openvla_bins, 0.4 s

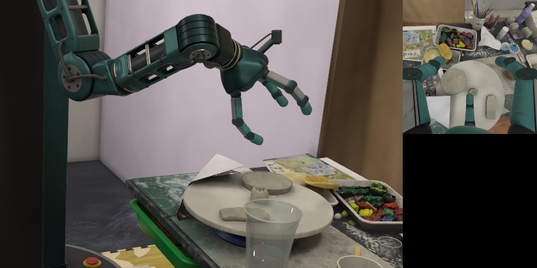R 152 -36 1178, 64 71 30, -14 49 -86, 109, tips 0 -63 153, 54 31 153, -54 31 152. Camera 515, 9 -95 -28

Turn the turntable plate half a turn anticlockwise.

done
